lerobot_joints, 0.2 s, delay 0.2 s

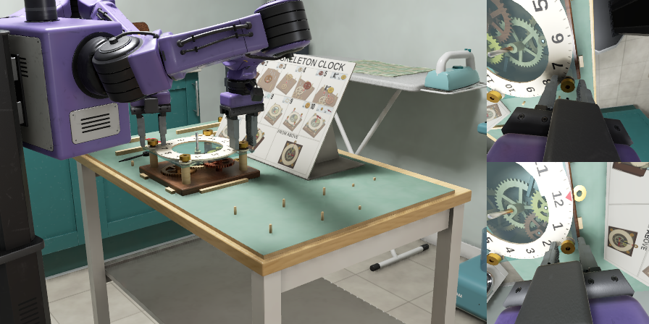R joints 112 48 62 116 -56 -87 10, 444 -171 97, 0 0 -100, 98 -21 0, 39. L joints 115 21 67 126 -56 -78 -3, 318 17 96, 0 0 -100, -84 55 0, 39. Torso joints 753. Base. Camera -593 -1187 501, 68 67 -30, 69 -72 -2
{"right_j1.pos": 112.3, "right_j2.pos": 48.2, "right_j3.pos": 61.7, "right_j4.pos": 116.1, "right_j5.pos": -55.7, "right_j6.pos": -87.5, "right_j7.pos": 10.4, "right_grip.pos": 42, "left_j1.pos": 114.6, "left_j2.pos": 21.3, "left_j3.pos": 66.9, "left_j4.pos": 126.1, "left_j5.pos": -56.4, "left_j6.pos": -78.2, "left_j7.pos": -3.2, "left_grip.pos": 42, "t1.pos": 752.8, "forward.pos": 0.0, "left.pos": 0.0, "turn_left.pos": 0.0}

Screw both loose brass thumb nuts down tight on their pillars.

{"right_j1.pos": 103.5, "right_j2.pos": 50.4, "right_j3.pos": 71.1, "right_j4.pos": 116.0, "right_j5.pos": -57.3, "right_j6.pos": -94.6, "right_j7.pos": -51.7, "right_grip.pos": 42, "left_j1.pos": 126.5, "left_j2.pos": 15.5, "left_j3.pos": 58.3, "left_j4.pos": 126.1, "left_j5.pos": -51.5, "left_j6.pos": -64.7, "left_j7.pos": 54.0, "left_grip.pos": 42, "t1.pos": 753.8, "forward.pos": 0.0, "left.pos": 0.0, "turn_left.pos": 0.0}
